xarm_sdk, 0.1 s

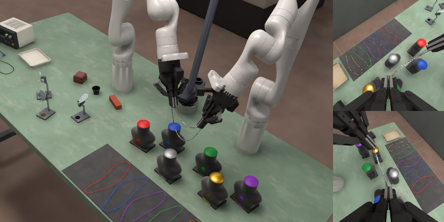R 315 89 277, 31 42 -85, 80 -60 -1, 1. L 349 226 278, 29 -33 -90, -78 -62 -2, 1. Camera 1208 551 1039, -68 -37 -63, -54 84 9
right.set_servo_cartesian([314.7, 88.6, 276.7, -179.6, -31.6, 52.7])
right.set_gripper_position(8)
left.set_servo_cartesian([349.4, 226.0, 277.7, -178.7, -26.2, -52.0])
left.set_gripper_position(14)

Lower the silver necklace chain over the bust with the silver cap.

right.set_servo_cartesian([315.1, 88.3, 277.0, -179.5, -31.7, 52.7])
right.set_gripper_position(0)
left.set_servo_cartesian([349.9, 226.8, 277.1, -178.8, -26.1, -52.0])
left.set_gripper_position(3)
